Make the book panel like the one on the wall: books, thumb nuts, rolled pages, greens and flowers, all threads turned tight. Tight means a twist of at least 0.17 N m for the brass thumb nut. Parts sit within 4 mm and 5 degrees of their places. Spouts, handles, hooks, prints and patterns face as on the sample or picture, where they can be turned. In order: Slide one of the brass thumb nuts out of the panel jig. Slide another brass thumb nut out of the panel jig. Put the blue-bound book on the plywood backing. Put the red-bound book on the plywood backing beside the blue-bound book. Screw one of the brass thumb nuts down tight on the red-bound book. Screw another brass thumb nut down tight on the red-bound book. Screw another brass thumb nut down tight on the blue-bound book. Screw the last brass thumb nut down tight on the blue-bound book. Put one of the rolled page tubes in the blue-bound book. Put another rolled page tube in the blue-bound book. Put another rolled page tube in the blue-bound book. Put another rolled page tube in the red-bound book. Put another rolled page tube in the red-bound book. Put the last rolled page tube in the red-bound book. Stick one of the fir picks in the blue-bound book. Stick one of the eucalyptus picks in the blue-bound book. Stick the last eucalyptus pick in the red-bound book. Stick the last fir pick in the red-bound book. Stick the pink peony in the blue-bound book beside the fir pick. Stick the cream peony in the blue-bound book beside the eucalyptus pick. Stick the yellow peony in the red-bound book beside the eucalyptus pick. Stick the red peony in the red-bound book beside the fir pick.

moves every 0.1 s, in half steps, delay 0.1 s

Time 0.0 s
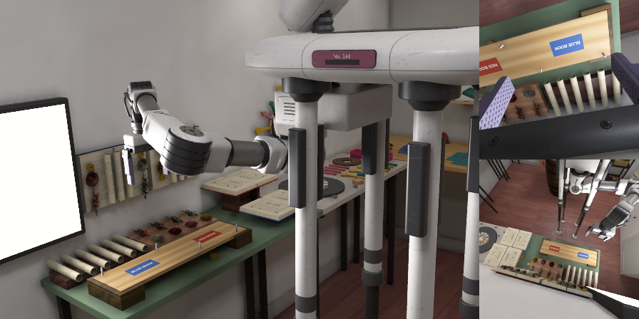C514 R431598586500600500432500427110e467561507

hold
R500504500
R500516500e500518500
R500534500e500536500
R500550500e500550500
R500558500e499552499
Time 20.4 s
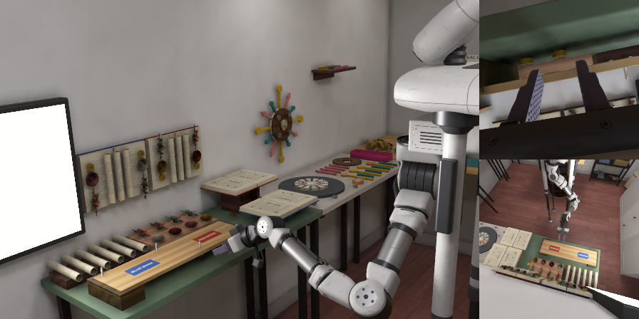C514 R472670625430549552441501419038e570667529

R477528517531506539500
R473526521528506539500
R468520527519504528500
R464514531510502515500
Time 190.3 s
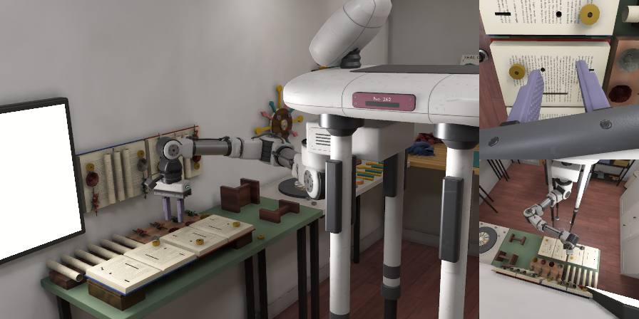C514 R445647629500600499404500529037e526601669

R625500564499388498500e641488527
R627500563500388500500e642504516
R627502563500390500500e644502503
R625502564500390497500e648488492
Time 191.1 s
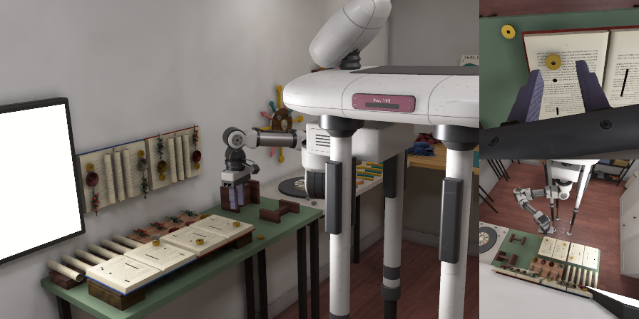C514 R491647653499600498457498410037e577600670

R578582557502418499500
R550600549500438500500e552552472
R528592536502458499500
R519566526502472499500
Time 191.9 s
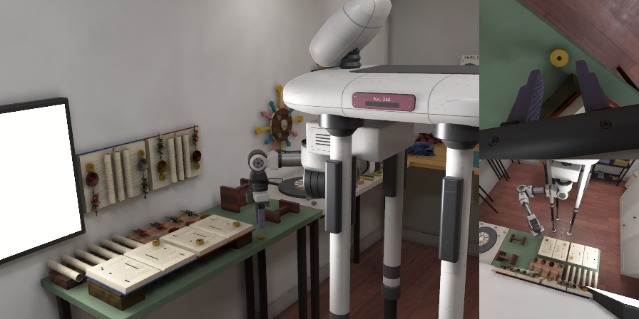C514 R507670666499600498517498402037e598612660

hold
R500518500
R499536498
R499548498
R500546500
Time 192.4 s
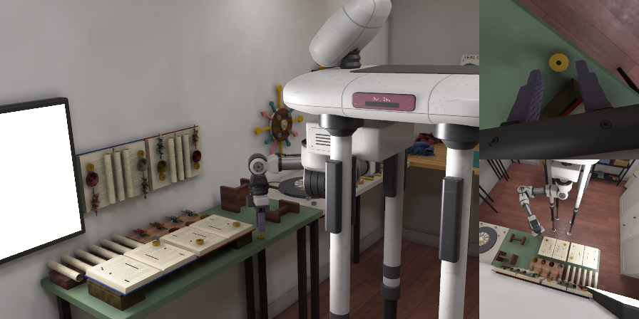C514 R507675666499600498517498401037e598613660

R500542500
R500534500
R500520500
hold
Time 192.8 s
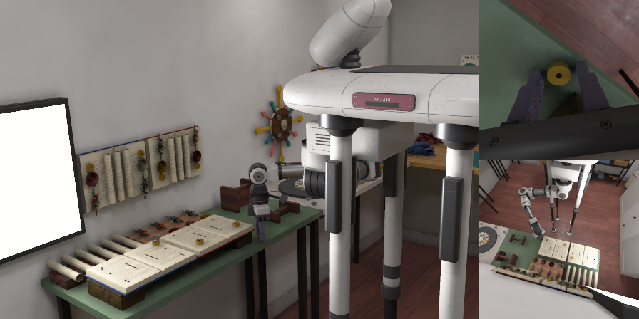C514 R507683666499600498517498401037e598618659

hold
R500500500500500500462
hold
hold
hold
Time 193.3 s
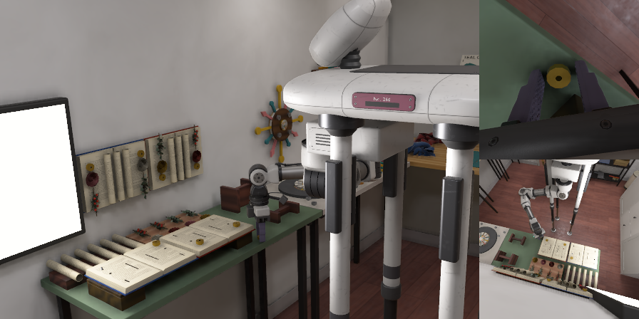C514 R507683666499600498517498401029e598619659

hold
hold
hold
hold
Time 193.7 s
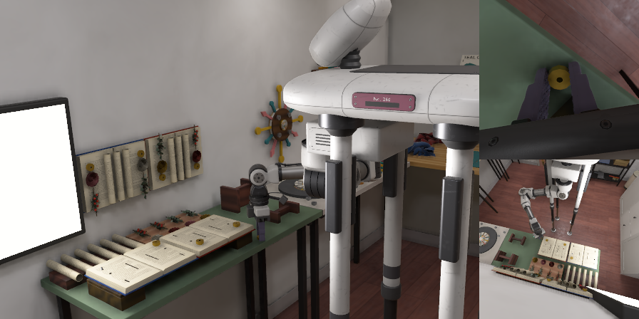C514 R507683666499600498517498401023e598619659

R500474500e503482503
R500448500e500468506
R497422500e497456508
R495410497500498500500
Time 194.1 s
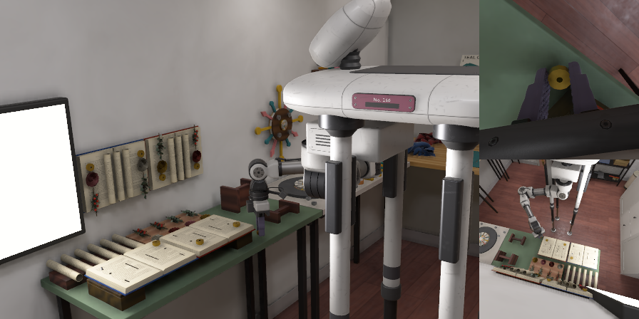C514 R507676666499600498517499401023e598615660

R487398490500490500500
R472396479500478500500
R442416460500456500500e439456533
R414446442500434500500
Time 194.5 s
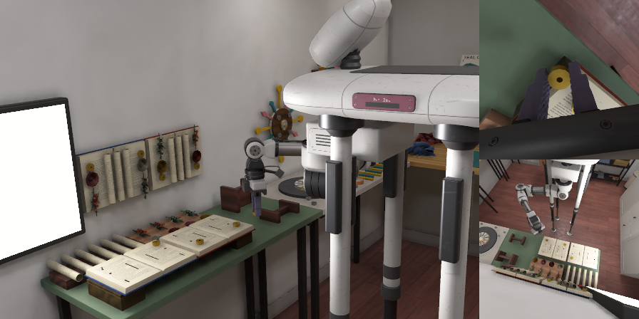C514 R501655662499600499532499405023e592604664

R396476431500420500500
R390492426500416500500e373494540
R388500424500416500500e364492529
R387502423501416502500e365494520
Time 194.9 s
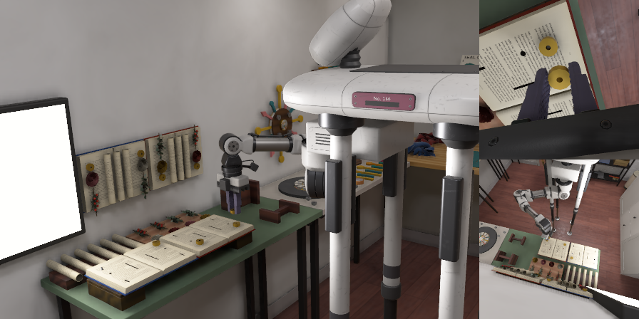C514 R483651649500600498573499432023e574602671

R387502423501416502500e360498509
R387496423501414502500e360496499
R390502423500414500500e365504489
R390500423498416501500e364502476
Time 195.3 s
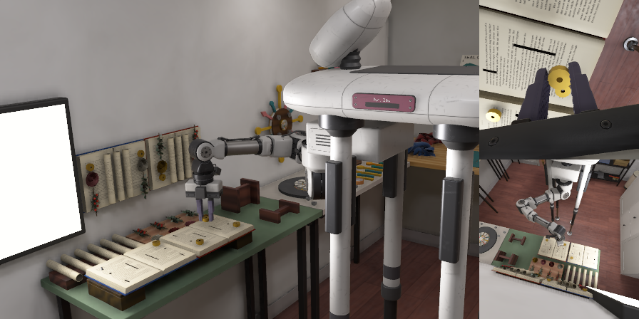C514 R458652632500600499600500492023e539601672

R390502423498416501500e369498467
R387498423500414500500
R390500423500414500500
R390500423500416500500e384498441
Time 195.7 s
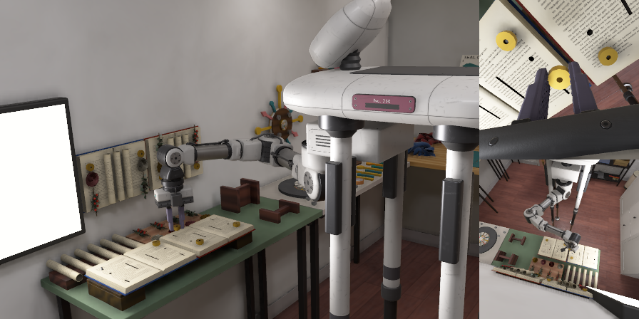C514 R436652616501600499587499549023e512601664

R390500423500416503500e390494433
R388500424500414503500e393494423
R388500424498414501500e399496415
R388502424500416500500
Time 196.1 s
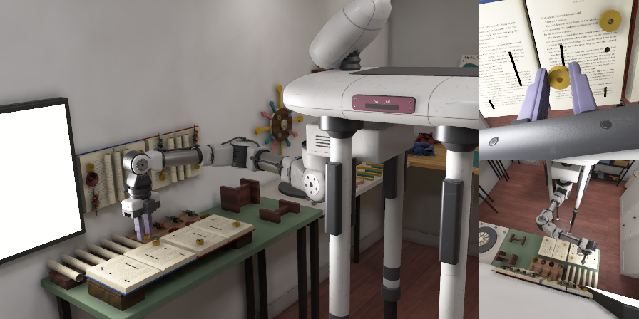C514 R416652603501600499552500586023e496600653

R391506425501418502500
R399512431500422503500
R419516448498438501500e442500413
R442516466498458501500
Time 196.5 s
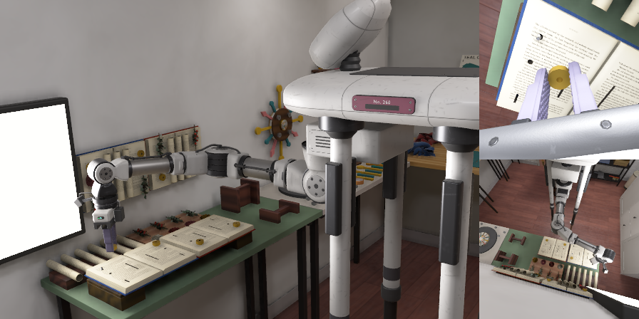C514 R396654588501600500498500600023e477601633

R469508485500478503500
R489504496
hold
hold
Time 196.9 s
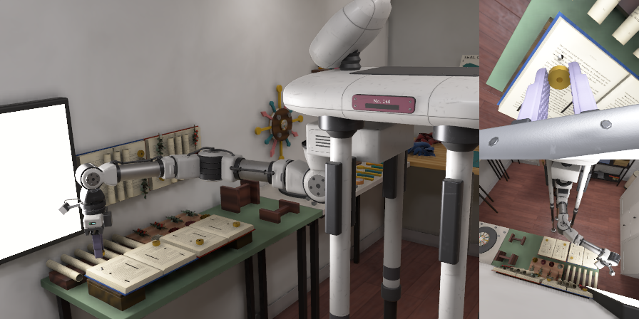C514 R390655585500600500484500599023e472601624

hold
R498520501502490499500
R498540501502480499500
R497548500502478499500
R498540501500482500500
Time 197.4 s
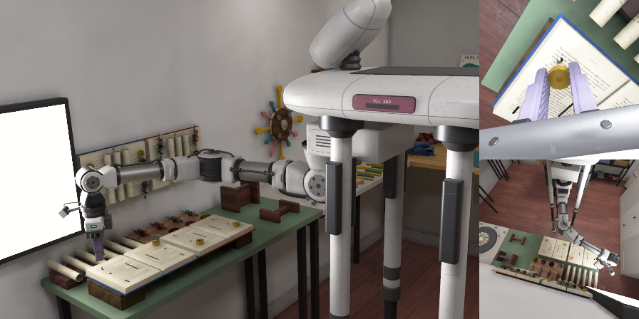C514 R390660585501600500476500597023e472604624

R500528500
R500522500500496500500
hold
hold
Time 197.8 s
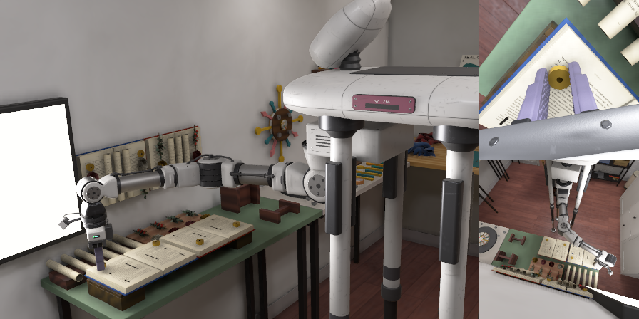C514 R390666584501600500470500595023e471606624

R501504502500546500500e497498500
R500504503500592500500
R501504504500620500500
R501504504500622500500e504504505
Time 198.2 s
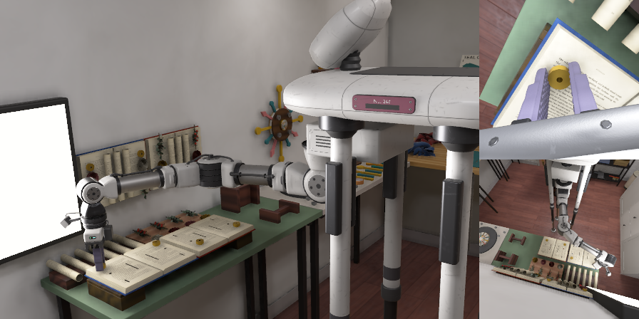C514 R390666585501600500498500600023e471606624

R503504503500622500500
R503504503500622500500e501498504
R501504502500622500500
R501504502500622500500
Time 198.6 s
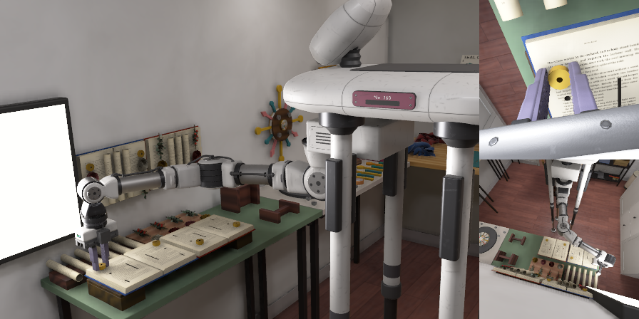C514 R390666585500600499572500569022e472607624

R501504502500622500500e504504505
R501504502500622500500
R503504500500622500500e500500503
R501504502500622500500
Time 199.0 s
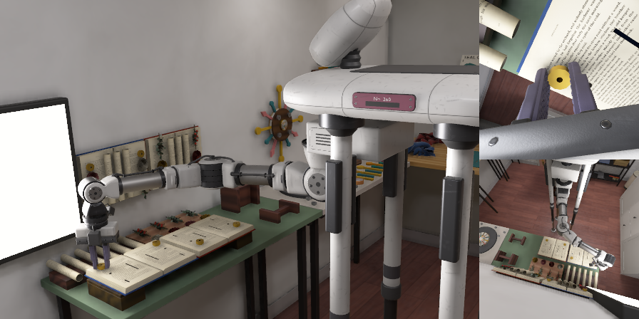C514 R391666585500600499600500493022e472607625

R500504500500622500500e501502502
R500504500500622500500
R500504500500620500500e500502500
R500504500500620500500
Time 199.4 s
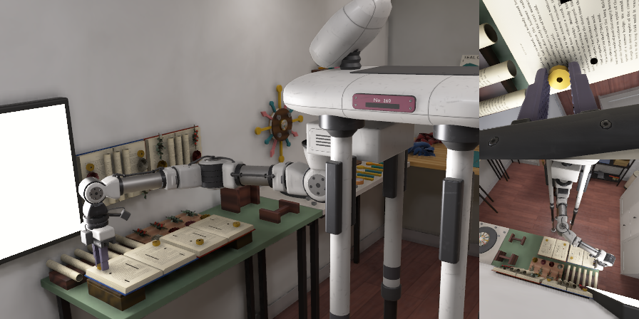C514 R391666585500600500561500421022e472608625

R500504500500622500500e500504500
R499504498500622500500
R497504500500622500500e502502499
R497504500500622500500
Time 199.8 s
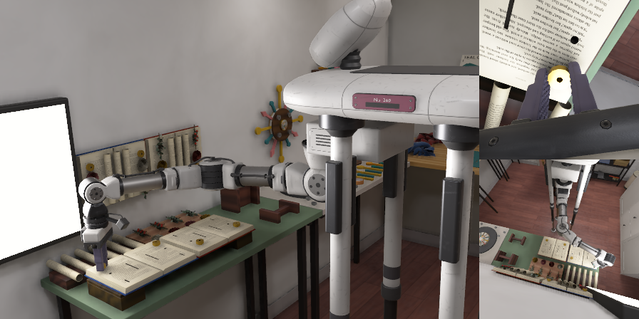C514 R391666584500600500483500401022e472609625

R498504501501622502500
R498504501501622502500e499506498
R497504503500622500500
R497504503500622500500e496500495
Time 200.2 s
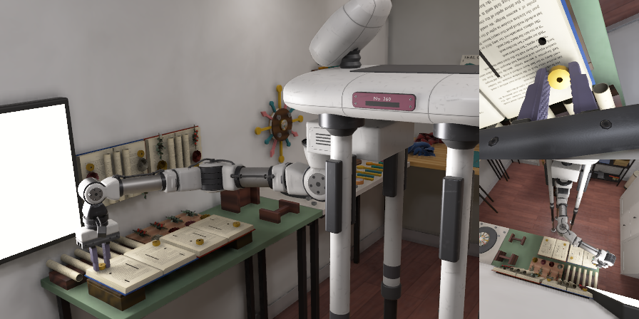C514 R391666584500600500416500446022e472610624

R497504503500622500500
R498504504500622500500
R498504504500622500500e497506497
R498504504502614499510
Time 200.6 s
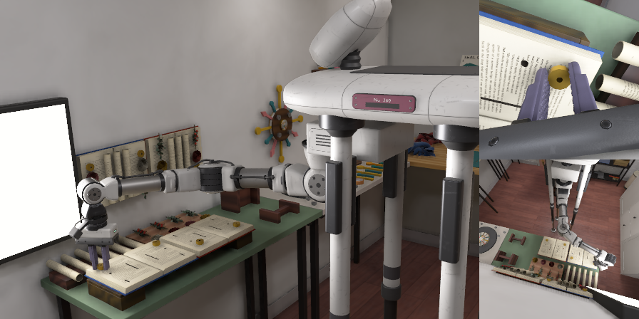C514 R390666584500600500403500526022e472611623

R500504503502574499508
R500504503500532500500
hold
hold
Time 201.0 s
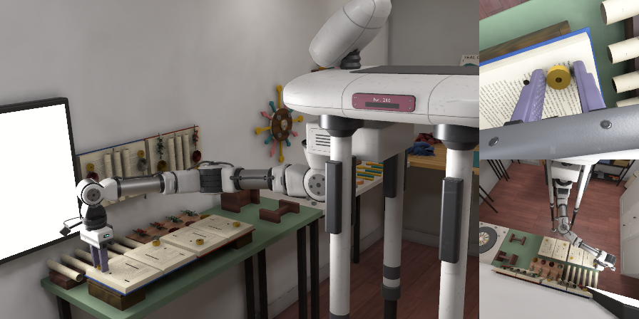C514 R390666585501600500431500572032e472612623

hold
hold
hold
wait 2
R500500500500454500500
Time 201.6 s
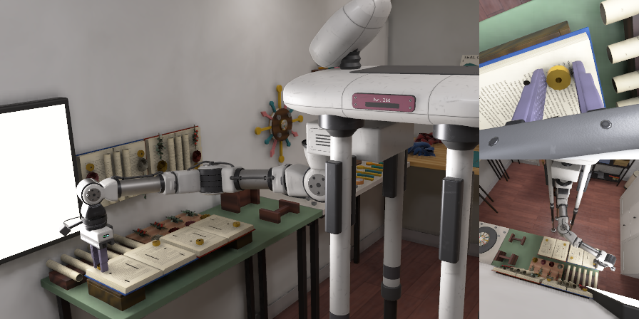C514 R390666584501600500431500572030e472612623

R501500502500408500500e501490504
R501498502500380500500
R501498502500380500500
R500498500499378498500e500494500
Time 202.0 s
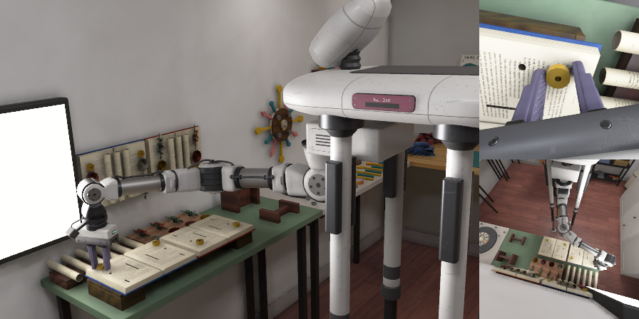C514 R390666585500600500402500520030e472610624

R500500500499380498500
R500498500500380500500
R502500499498378501500e502496506
R501500502500378500500
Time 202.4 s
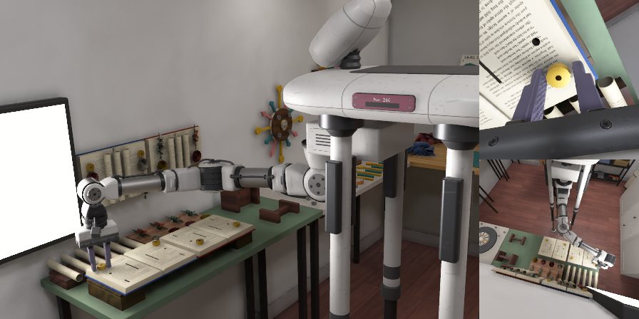C514 R390666584500600500419500441030e472610624

R501498502500380500500e500490503
R500498500500380500500
R500500500500378500500
R500502500500378500500e496496498
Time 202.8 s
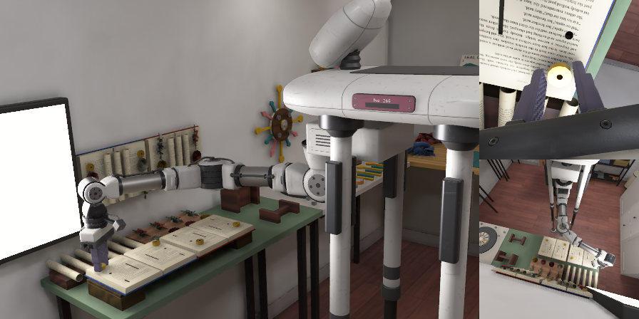C514 R390666585500600500500500400030e472609625

R500502500502380499500
R500500500500380500500
R499498498500378500500e499492498
R500500500500378500500
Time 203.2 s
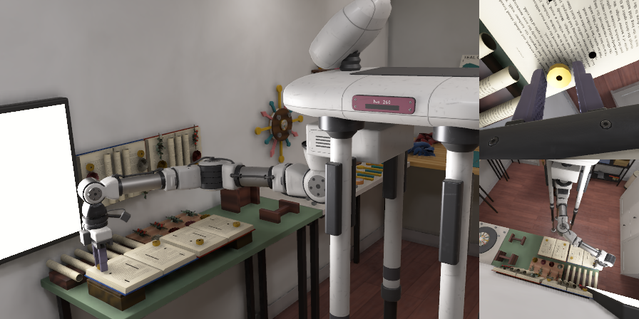C514 R390666585500600500574500433030e472608625

R500498500500380500500
R500502500500380500500e501498502
R500500500500378500500
R500500500500378500500
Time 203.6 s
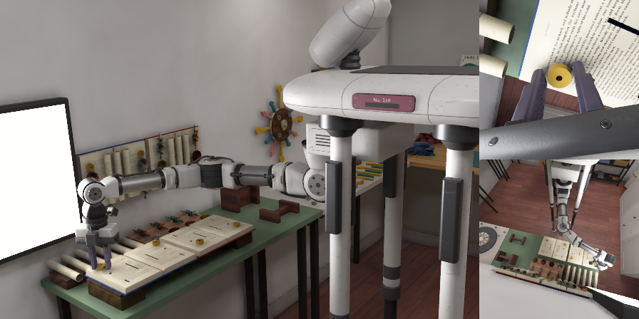C514 R390666585500600500600500499030e472607625

R502500499500380500500e501498502
R500500500500380500500
R500498500500378500500e500492500
R500500500500378500500
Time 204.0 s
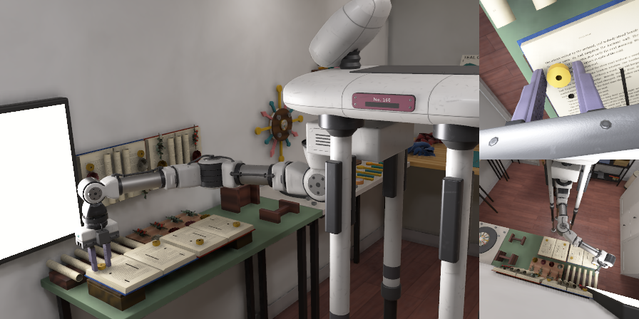C514 R391666585500600500568500573030e472607625

R498500501500380500500
R500500500500380500500e500500500
R500500500500386500490
R500500500500424500500
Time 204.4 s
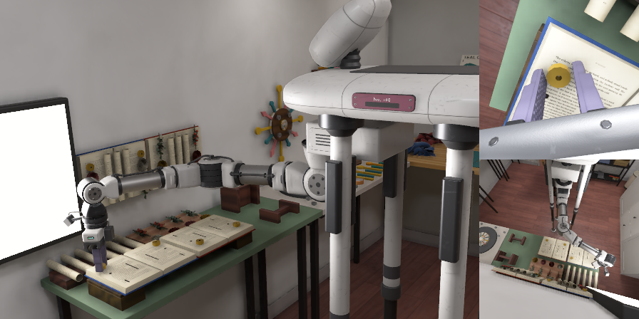C514 R390666585500600500492500600030e472607624

R500502500500468500500
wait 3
R500500500500500500495
hold
hold
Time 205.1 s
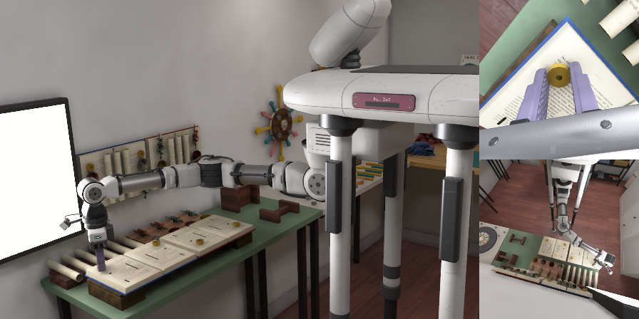C514 R391666585501600500469500595024e472607624

R500500500500546500500e501494502
R500500500500594500500
R500500500500620500500
R500500500500620500500e501500502
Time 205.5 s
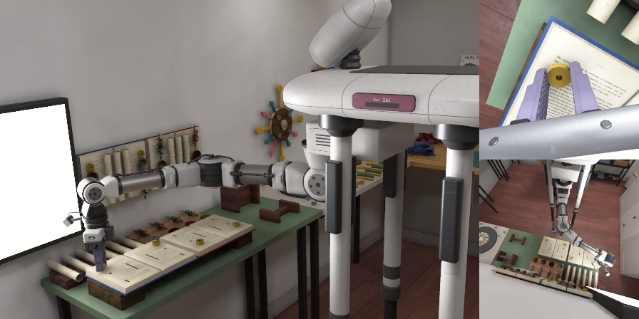C514 R391666585500600500519500598024e472607624

R500500500500620500500
R500500500500620500500
R500500500500622500500e501500502
R500500500500622500500
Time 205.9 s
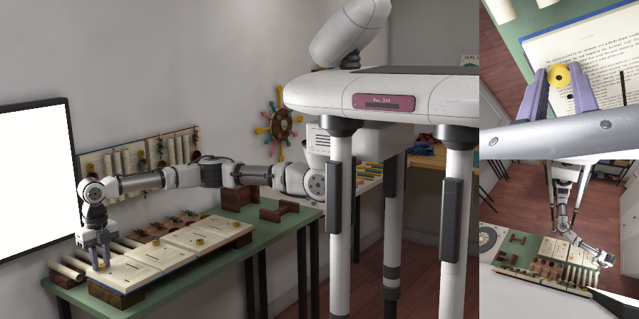C514 R390666585500600499579500561024e472607625

R500500500502622499500
R500500500500620500500e500504500
R500500500500620500500
R500500500500620500500e500500500
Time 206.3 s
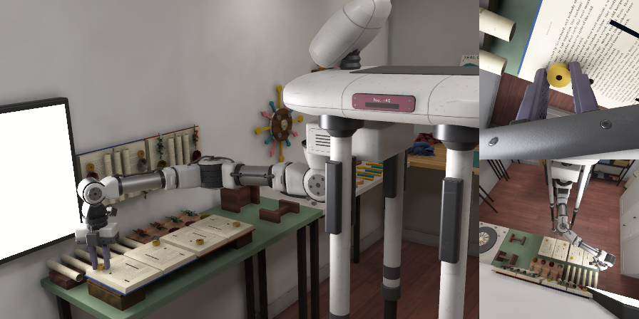C514 R390666585500600500599500483024e472607625

R500500500500622500500
R500500500500622500500e500500500
R501500502500622500500
R501500502500620500500e501502502
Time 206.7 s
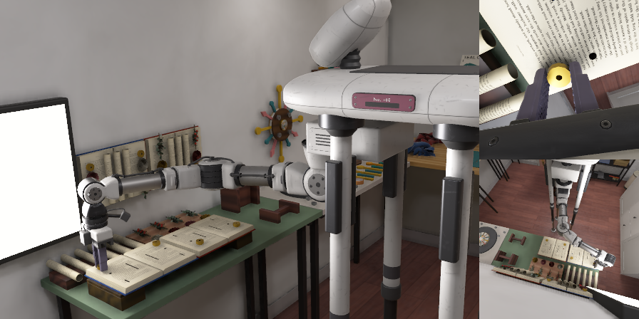C514 R390666585500600500544500410024e472608625

R501500502500620500500
R500500500500620500500e499502498
R500500500500622500500
R500500500500622500500e500498500
